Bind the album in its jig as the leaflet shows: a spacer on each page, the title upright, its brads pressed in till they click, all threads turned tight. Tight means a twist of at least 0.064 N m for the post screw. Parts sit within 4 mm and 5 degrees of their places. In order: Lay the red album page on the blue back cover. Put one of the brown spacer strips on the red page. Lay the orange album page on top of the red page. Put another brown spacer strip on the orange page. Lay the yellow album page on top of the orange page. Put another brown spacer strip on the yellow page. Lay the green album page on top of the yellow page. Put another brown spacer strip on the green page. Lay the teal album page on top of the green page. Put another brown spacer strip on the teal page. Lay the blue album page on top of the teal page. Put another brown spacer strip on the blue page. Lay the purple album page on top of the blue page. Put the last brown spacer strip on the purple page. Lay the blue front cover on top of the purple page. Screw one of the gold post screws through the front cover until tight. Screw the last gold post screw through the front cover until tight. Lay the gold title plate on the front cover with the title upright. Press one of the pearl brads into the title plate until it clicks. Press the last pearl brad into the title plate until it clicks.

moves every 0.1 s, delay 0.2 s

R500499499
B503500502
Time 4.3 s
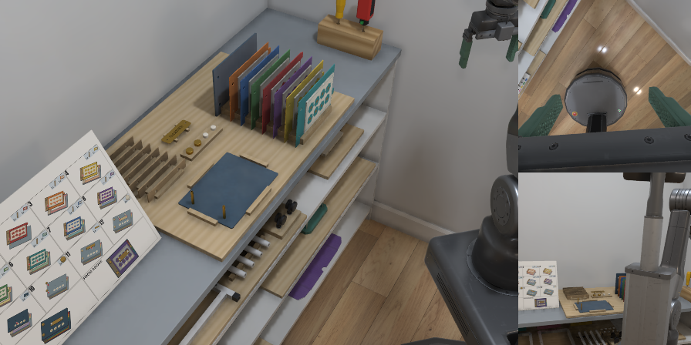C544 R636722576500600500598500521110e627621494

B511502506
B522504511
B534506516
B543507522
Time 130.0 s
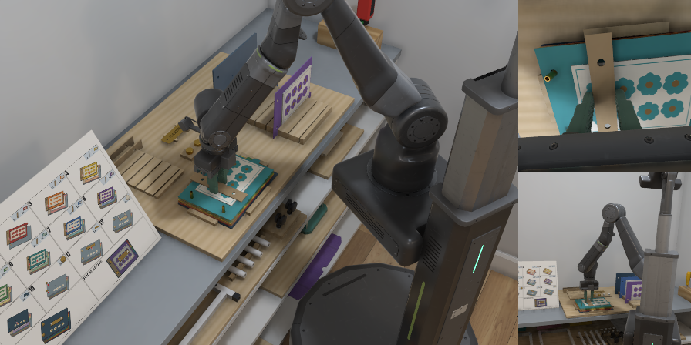C544 R476776528500600500552500585027e523638521

R494485477
R492491476
R491497479
R493501487
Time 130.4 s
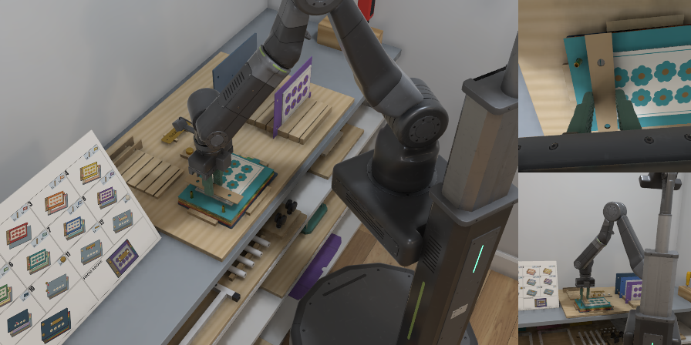C544 R473771519500600500552500585027e526636517

R496502493
hold
R500500500
hold
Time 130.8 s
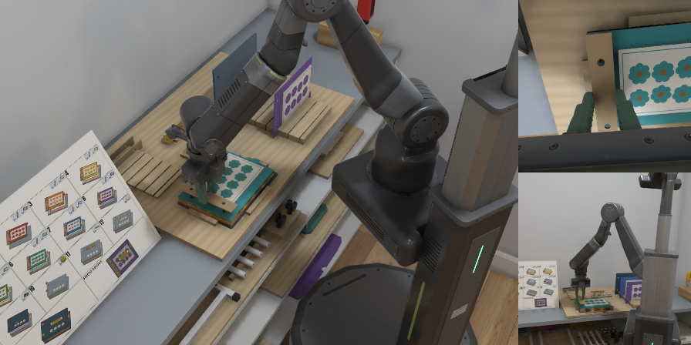C544 R471771515500600500552500585027e525637515

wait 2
R500501501
R500503501
R500504501
R501504500
R501504500
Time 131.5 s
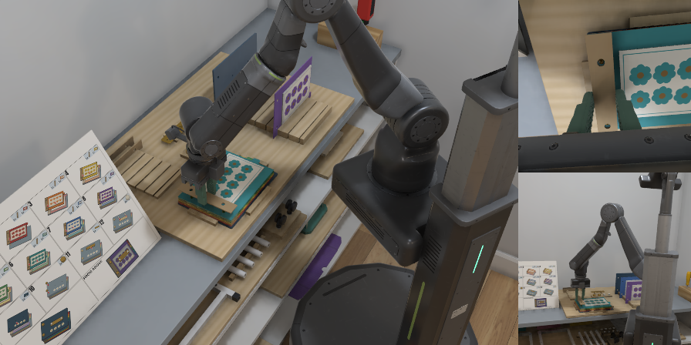C544 R471772515500600500552500585027e524638515

hold
hold
hold
R501502501
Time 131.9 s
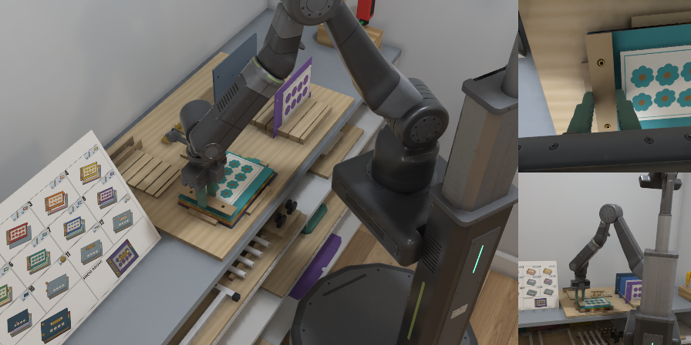C544 R471774515500600500552500585027e523639514

R501505501
R501507501
R501506500500500500510
R501503500500500500507
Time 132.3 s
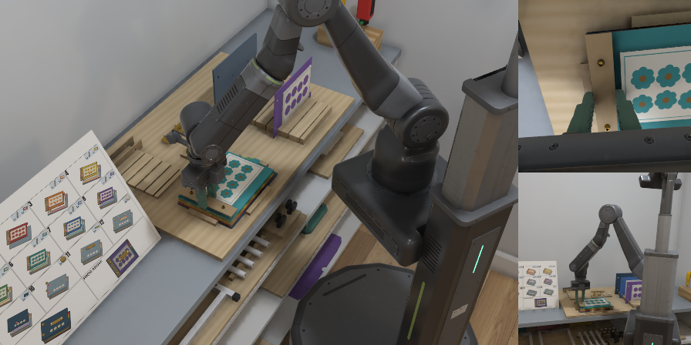C544 R471776515500600500552500585027e522640514

hold
hold
hold
hold
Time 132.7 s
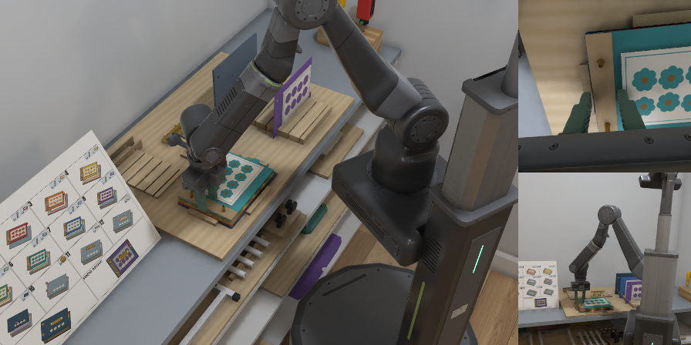C544 R471777515500600500552500585034e521640514

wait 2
R501488503500499501500
R502476507499498502488
R505468517498494506500
R508467527498488510500
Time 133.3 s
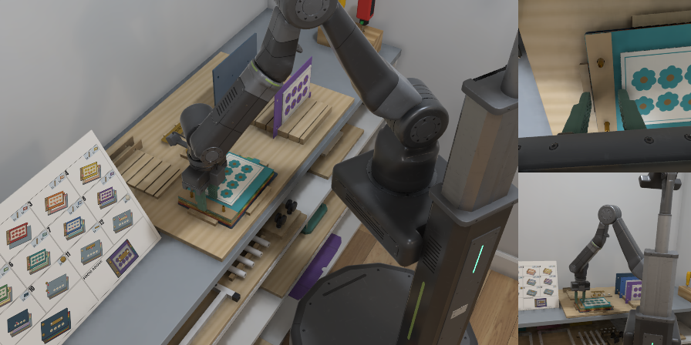C544 R471773516500600500551500586034e525637515

R510467537497483514500
R510468542496480517500
R510470543496480518500
R510471542497480517500
